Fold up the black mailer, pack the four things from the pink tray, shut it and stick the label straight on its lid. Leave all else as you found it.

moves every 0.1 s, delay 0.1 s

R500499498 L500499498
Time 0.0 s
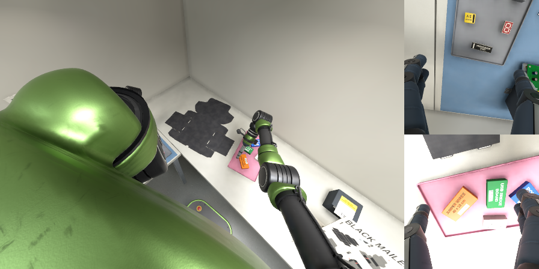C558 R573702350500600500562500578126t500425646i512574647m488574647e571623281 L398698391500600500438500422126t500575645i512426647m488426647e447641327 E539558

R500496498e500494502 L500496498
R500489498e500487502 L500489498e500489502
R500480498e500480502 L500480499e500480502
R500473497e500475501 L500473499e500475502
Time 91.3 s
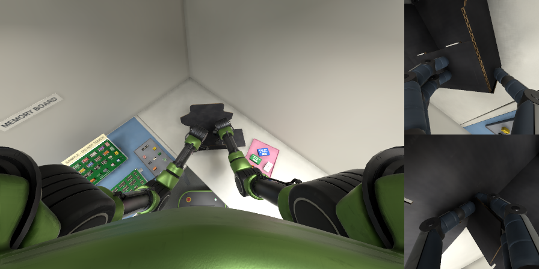C563 R534734369471587540422455543000t500497641i512513648m488509646e557654273 L496720343498590544462540417065t500542645i512458646m488461646e460657259 E500563

hold
hold
hold
hold
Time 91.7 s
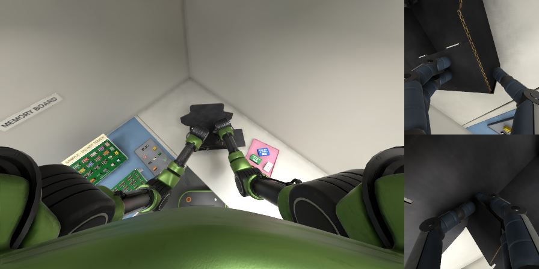C563 R534734369471587540422455543000t500497641i512513648m488509646e557654273 L496720343497590543460538417062t500541646i512462646m488462647e461657260 E500563

L498503493499505501500
L496504487499511501500t500497500i500501500m500502500
L494504486498518501500t500500499i500499500m500499500
R500509493499500500500 L491503488497524500500t500505500i500496500m500496500
L489502494495529500500i500496500m500496500
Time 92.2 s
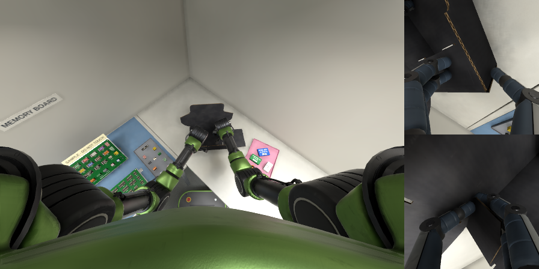C563 R534734368471587540422455543000t500497641i512513648m488509646e557654273 L496721341500591542454537420059t500538645i512462646m488462647e459657257 E500563

L489502500495533500500t500503500
R500509494498500500500 L490502506495535500500t500501500
L492502510495535500500t500497500i500504500m500503500
L495502512496530499500t500494500m500504500
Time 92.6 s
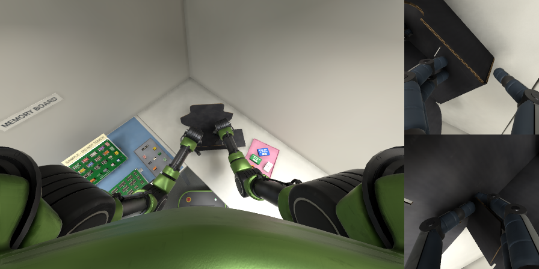C563 R535734368472587540422455543000t500497641i512513648m488509646e557655273 L492721340516593534426534442069t500543645i512456646m488457647e457658255 E500563

L498501512497524498500i500505500m500505500
L500501511497520497500i500504500
L502502511497518498500t500495500i500506500m500506500
L503503511497517502500t500495499i500506500
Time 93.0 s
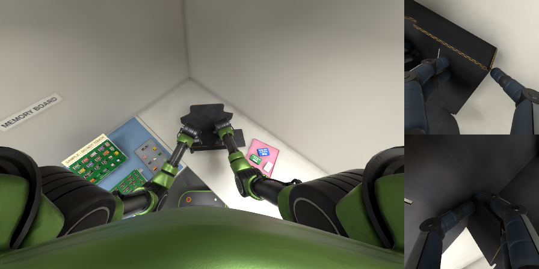C563 R535734368472587540422455543000t500497641i512513648m488509646e557655273 L492721344528593523412535466060t500537645i512460646m488461646e458657258 E500563

L503505511496517507500t500495499i500506500m500505500
L503508510495517512500t500495500i500506500m500505500
L502512509494516514500t500496500m500505500
L501513506496511513500t500496500i500505500m500505500
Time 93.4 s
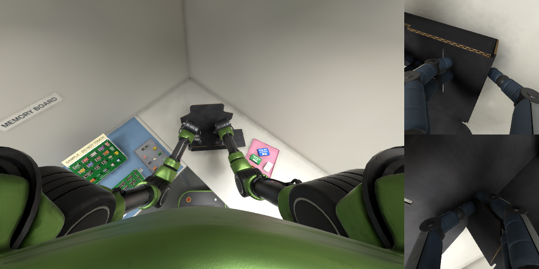C563 R535734368472587540422455543000t500497641i512513648m488509646e557655273 L492723348527596513406529484051t500533645i512465646m488465646e461656265 E500563

L500513503498506511500t500495500i500504500m500504500
L499513500499502509500t500495499i500504500m500504500
L497513498500500507500t500495499i500504500
L497509498t500495499i500504500m500504500
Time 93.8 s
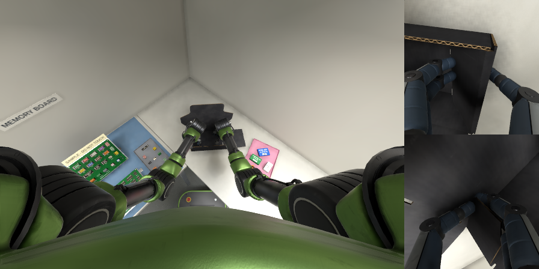C563 R535734368472587540422455543000t500497641i512513648m488509646e557655273 L492727349514599506401515493043t500529645i512469646m488469646e464654270 E500563

L496504498500499500500t500495499i500505499m500504499
L496500499500500497500t500495499i500505499m500505499
L495498499500500496500t500494499i500506499m500506499
L495497499501500495500t500494499i500506499m500506499
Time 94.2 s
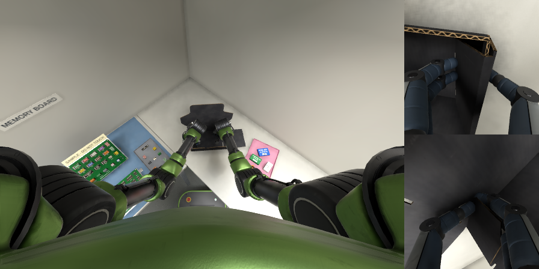C563 R534734368471587540422455543000t500497641i512513648m488509646e557655273 L491729349512599506401513492036t500525644i512472646m488472646e464654270 E500563

L495497499501500495500t500494499i500507499m500507499
L495497499501500495500t500493499i500508499m500508499
L495496499500500495500t500493499i500509499m500508499
L496497499500500495500t500493498i500509498m500509498
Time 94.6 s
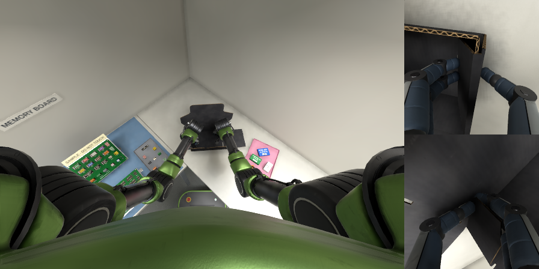C563 R535734368471587540422455543000t500497641i512513648m488509646e557655273 L489728349518598507402519492027t500520643i512476646m488476646e462655268 E500563

L496497499500500495500t500492498i500509498m500509498
L497499499501500496500t500492498i500509498m500509498
L497499499501500497500t500492498i500509498m500509498
L497499499500500497500t500491497i500509497m500510497
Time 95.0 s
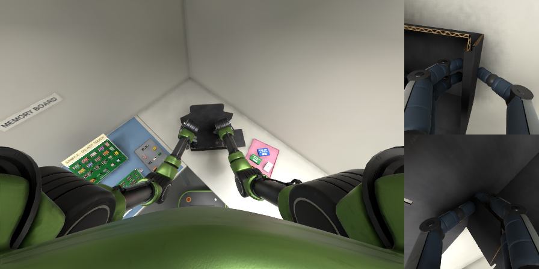C563 R535734368471587540422455543000t500497641i512513648m488509646e557655272 L488728349523597507403524492017t500515643i512481645m488481645e461656266 E500563

L498500500t500490497i500510497m500510497
R500509495 L499501500500500502500t500490497i500510497m500511497
L501502500500500507500t500490497i500511497m500511497
L502504500500500510500t500489496i500511497m500512496
